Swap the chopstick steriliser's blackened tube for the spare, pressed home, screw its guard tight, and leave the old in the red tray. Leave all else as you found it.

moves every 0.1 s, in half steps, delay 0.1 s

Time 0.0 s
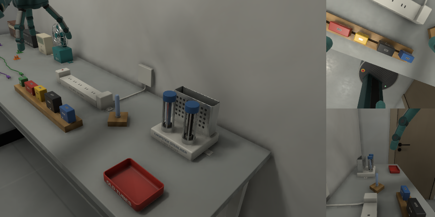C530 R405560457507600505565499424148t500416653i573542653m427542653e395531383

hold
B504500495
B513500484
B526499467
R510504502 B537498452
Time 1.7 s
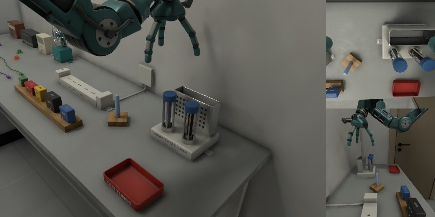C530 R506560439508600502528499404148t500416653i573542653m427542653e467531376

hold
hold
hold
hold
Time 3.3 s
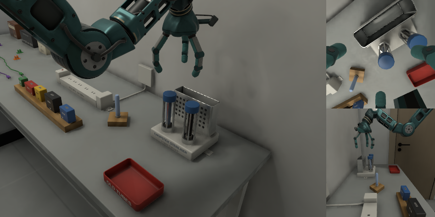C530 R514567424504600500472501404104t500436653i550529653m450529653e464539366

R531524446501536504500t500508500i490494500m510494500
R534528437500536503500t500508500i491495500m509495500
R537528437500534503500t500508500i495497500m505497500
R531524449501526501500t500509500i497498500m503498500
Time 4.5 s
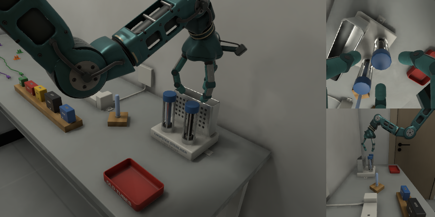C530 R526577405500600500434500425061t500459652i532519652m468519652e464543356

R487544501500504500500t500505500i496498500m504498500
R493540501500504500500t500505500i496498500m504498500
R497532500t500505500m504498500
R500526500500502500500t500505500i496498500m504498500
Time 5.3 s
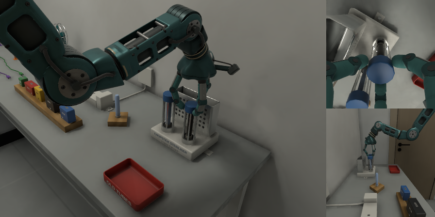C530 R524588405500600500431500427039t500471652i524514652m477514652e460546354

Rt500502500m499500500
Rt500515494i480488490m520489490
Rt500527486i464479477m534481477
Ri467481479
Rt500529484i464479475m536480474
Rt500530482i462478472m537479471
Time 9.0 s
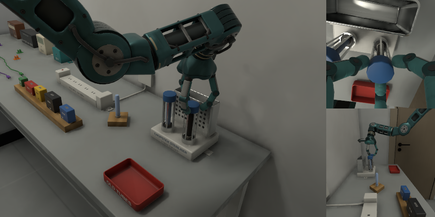C530 R524588405500600499536499407041t500471652i525514652m475514652e473538356

R497502500501612499500t500498500m497502500
R497502500500612500500t500500501
R500500500500604500500
R500498503501566499500
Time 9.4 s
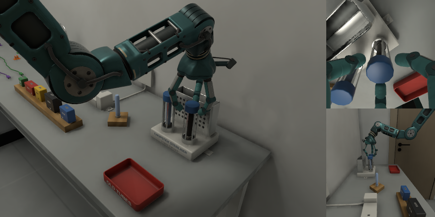C530 R524588404500600500455499411051t500466652i529517652m470517652e462545354

Ri501500500
Rm500500501
hold
hold
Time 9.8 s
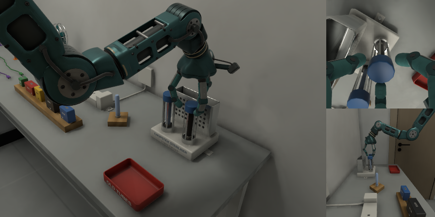C530 R524587405500600500431501428052t500466653i529517652m470517652e460546354

hold
R499502499
hold
R500502500
hold
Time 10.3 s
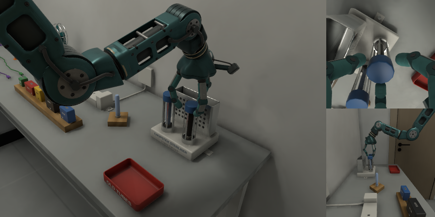C530 R524588405500600500431500427052t500466653i529517652m470517653e459546354

R500500500
hold
Rt500506500i496497501m506497500
R500500500500498500500t500512500i491495501m510494500
R500500500500494500500t500513500i490494500m511494500
R500500500500490500500t500502499i497498499m503499499
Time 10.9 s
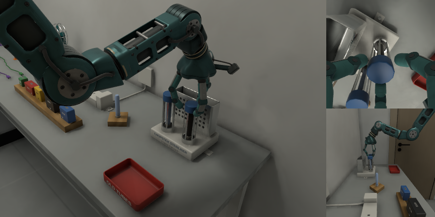C530 R524588405500600500432500427043t500472653i527515653m474515653e460546354

R499500499499466501500t500512494i485491492m515491492
R499500499499426501500t500528484i467481477m533481476
R499500499500398500500t500541472i455474458m545474458
R499498499501388501500
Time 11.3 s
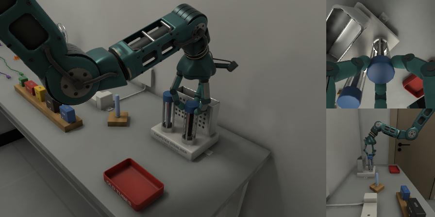C530 R524588405500600499455499411034t500475652i522513652m478512652e462545354

R499498499501388501500i456474460m544475460
R500496497500388500500t500538474
R499496499500388500500i456475461
R500498500500388500500
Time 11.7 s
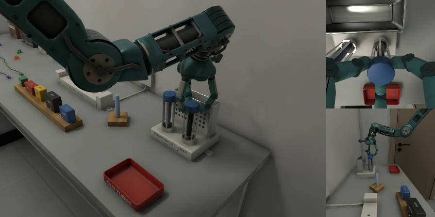C530 R524588405500600500536500407033t500476651i522513651m479512651e473538356

R500496500501412501500
R500496500501456501500
hold
hold
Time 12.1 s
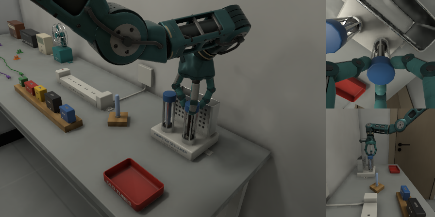C530 R524588405499600500582501443033t500476651i522513651m479512651e481529361

hold
hold
R500494500
hold
hold
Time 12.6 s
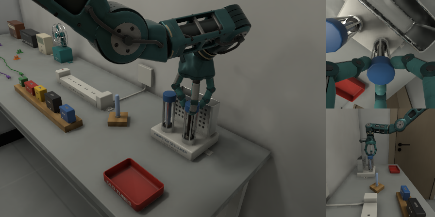C530 R524588405500600500583500444033t500476651i522513651m479512651e481529362

R500494500500502500500t500521490i474485485m526485485
R501494501500504500500t500499500i499500500m501500500
R501494501500508500500i501500500m499500500
R500494500501520499500t500499500i501501500m499500500
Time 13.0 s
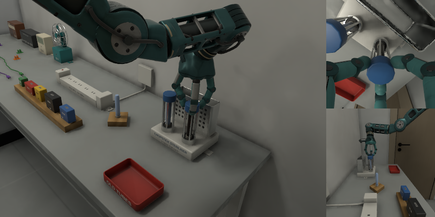C530 R524588405500600500582500442036t500474652i523513652m477513652e481529362

R501498499500556500500t500499499i501501499m500500499
R501500499500590500500t500498499i502501499m499500499
R499502499500608500500t500494500i505503500m496503499
R496502498500612500500t500493501i505503501m495503500
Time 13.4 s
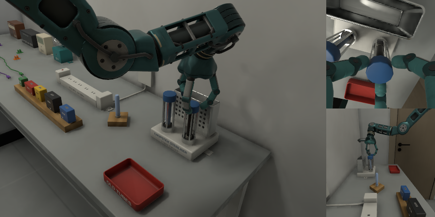C530 R524587405500600500546500411040t500472651i524514651m475514652e476535358

R497500500500612500500t500495501
R497500500500612500500t500498501
R499500501500612500500i501501501
R499500501501604499500m500500501
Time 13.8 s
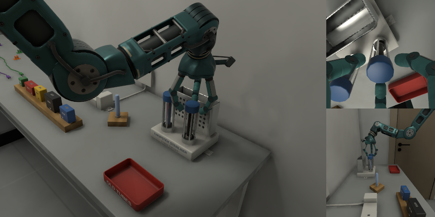C530 R524587404500600500474500403051t500466652i528516652m471517652e465544354

R499500501501566499500
hold
hold
hold
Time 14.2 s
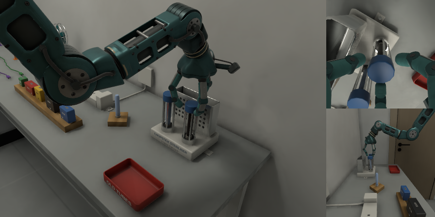C530 R524587405500600501431501428052t500466653i529517653m471517653e460546354

hold
hold
R499502499
R499504499
hold
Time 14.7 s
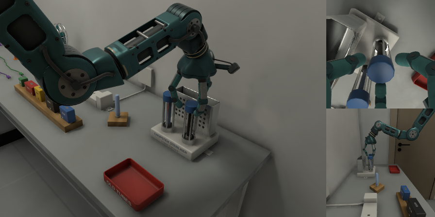C530 R524587405500600500431500427052t500466653i529517653m471517653e460546354

hold
hold
Rt500506500i495497500m505497500
R500498500500496500500t500511500i490494500m510494500
R500498500500492500500t500512500i489494500m511494500
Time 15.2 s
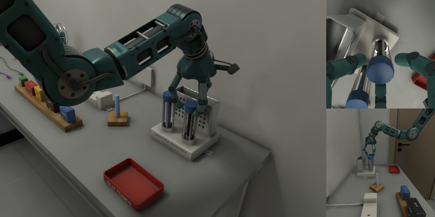C530 R524588405500600500431500427050t500467653i529517653m471517653e460546354

R500500500500482500500t500504499i494497498m506497498
R500500500499446501500t500517492i479488488m521488488
R500502500499410501500t500532481i462478470m538478470
R500500500500392500500t500541472i454474457m545474458
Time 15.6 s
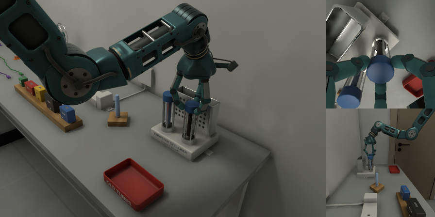C530 R524588405500600499455499411035t500474652i522513652m479512652e461545354

R500498500501388499500t500539473
R500498500501386501500i456474459m543475460
R500498500500388500500
R501498501500388500500t500538474
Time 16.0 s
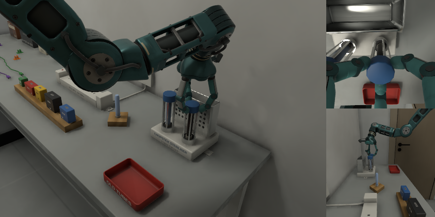C530 R524588404500600500536500407033t500475651i521512651m479512651e471539355

R500498500501396501500
R499498501501434501500
hold
R499496501500496500500
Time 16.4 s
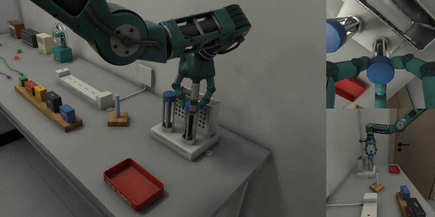C530 R524588404500600500582500443033t500475651i521512651m479512651e481529361

hold
Rt500530483i464479473m536479474
R499498501500502500500t500511496i486492494m514492494
R499498501500504500500t500499500i500500501m500500501
R499498501500510500500t500499500i501500500m499500500
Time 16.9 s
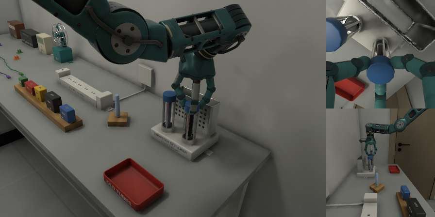C530 R524588404500600500583500444033t500475651i521512651m479512651e481529362

R499498501500520500500t500499500i501501500m499501500
R500500500500554500500t500498499i501501499m499500499
R500502500500592500500t500495500i504503499m496503499
R499502499500610500500t500493500i505503500m494503499
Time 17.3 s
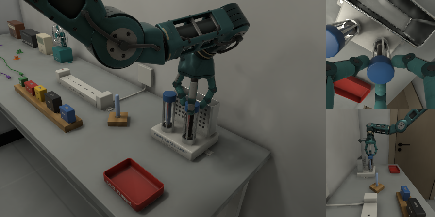C530 R524588405500600500570500428039t500472652i524514652m476514652e479532360

R499500499501612499500t500496501m494503500
R499498499501612499500t500498501m497502501
R497500500500612500500
R499500501500612500500i501501500
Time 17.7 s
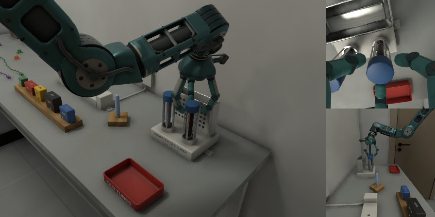C530 R524588404500600500495500400051t500467652i528516652m470517652e467542354

R499500501500604500500
R499500501501566499500
R500500500
hold
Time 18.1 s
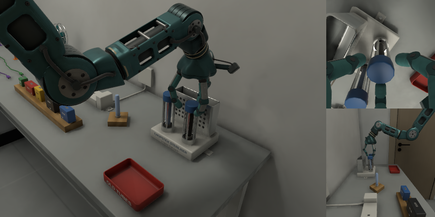C530 R524588405500600501432500427051t500466652i529517652m470517652e460546354

hold
R500500500499498501500t500503500i498499500m502499500
R499500501499496501500t500508500i493496500m507496500
R499500501500492500500t500512500i490494500m510494500
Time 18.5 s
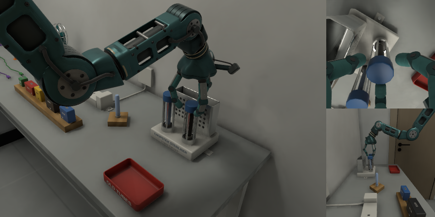C530 R524588404500600500431500427051t500467652i529517652m471517652e460546354

R500500500500482500500t500511500i490494500m510494500
R500500497500446500500t500501500i499500500m501499500
R500502497499410501500t500516492i481489489m519489489
R500502497500392500500t500531481i464479472m536479472
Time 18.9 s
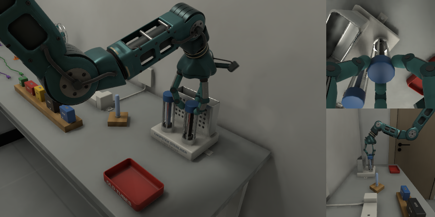C530 R524587405500600500447500415037t500474654i524514653m477513653e461545354

R500500500500386500500t500541471i455474458m545474458
R500500500500386500500
R501498499501388501500t500539473i456474460m543475460
R501498499500388503500t500538474
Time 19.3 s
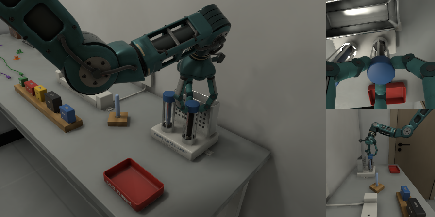C530 R524588405501600499525499403033t500476651i522513651m479512651e471540355

R501498499499394501500m543475461
R500498500501432501500
hold
hold
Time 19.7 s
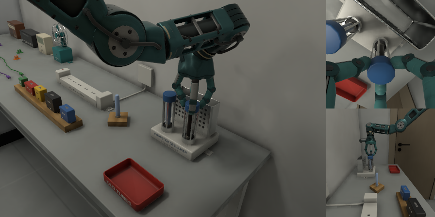C530 R524588405500600500580500440033t500476651i522513651m479512651e481529361

Rt500537476i458475464m541476464
Rt500532481i463478471m536479472
Rt500528484i467480476m532481477
R500496500i467480476
R501496501i467480476
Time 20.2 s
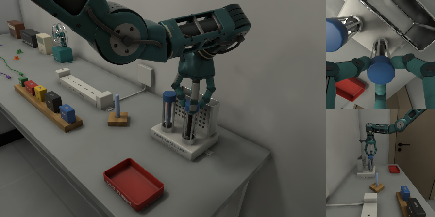C530 R524588404500600500582500443033t500475651i522513651m479512651e481529361

R501496501500500500500t500530483i465479474m535480475
Rt500534479i461477468m538478469
Rt500537475i458475463m542476463
R501496501500500500500t500539474i456474460m543475461
Rt500522490i474484485m526485485
R501494501500502500500t500499500i500500501m500500501
R501494501500506500500i501500500m499500500
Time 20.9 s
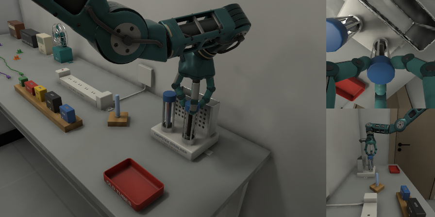C530 R524588405500600500582500443034t500475652i522513651m479512651e481529362

R501496501500512500500t500499500i501501500m499501500
R500498500500536500500t500499499i501501499m500500499
R500500500500574500500t500498500i502501500m499500499
R499502499500602500500t500494500i505503500m495503499
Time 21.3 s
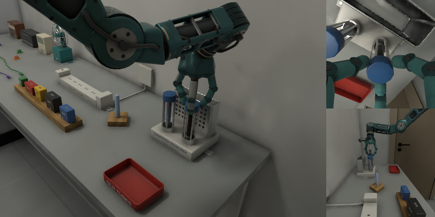C530 R524587405500600500569500428039t500472652i524514652m476514652e480531360

R499502499500610500500t500493501m494503500
R499500499500612500500t500495500
R497500500500612500500i502501501m498501501
R497500500500612500500
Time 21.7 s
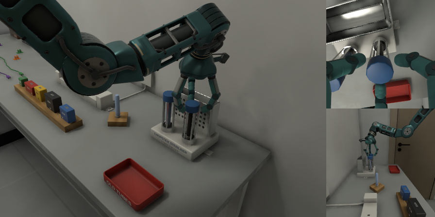C530 R524587404500600499495499400051t500466652i528516652m470517652e469541355

R499500501500612500500
R499500501501586499500t500500501i501500500
R499500501501542499500
hold
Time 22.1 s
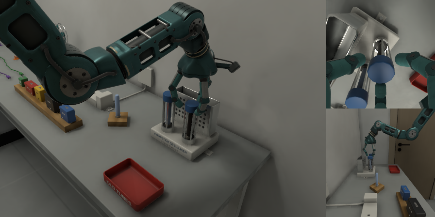C530 R524587405500600501432500426052t500466652i529517653m470517653e461546354

hold
hold
hold
hold
R497502500
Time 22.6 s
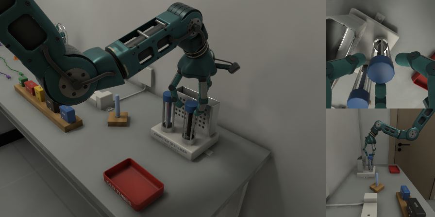C530 R524587405500600500431500427052t500466653i529517652m470517653e460546354

hold
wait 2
Rt500507500i495497500m505497500
R501498499500496500500t500512500i490494500m510494500
R500498500500492500500t500513500i490494500m511494500
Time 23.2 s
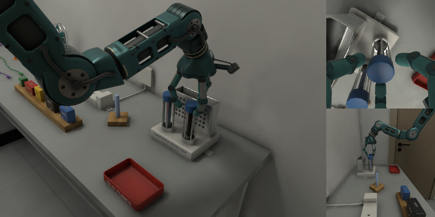C530 R524587405500600500431500427050t500467653i529517652m471517653e460546354

R500500500500482500500t500506500i491495500m509495500
R499502499500446500500t500512494i486492493m513493493
R499502499499410501500t500528484i467481477m532482477
R500502500500392500500t500541471i455474457m544475458
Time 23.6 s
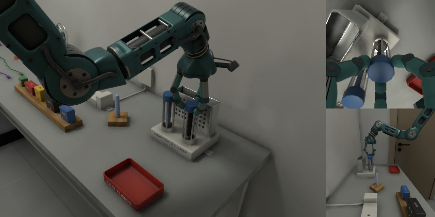C530 R524587405500600500447500415036t500474654i523513654m478513654e461545354

R500500500500388500500t500541471i455474457m544475458
R500500500500386500500t500540472
R500498500500386500500
R500498500501388501500t500539473
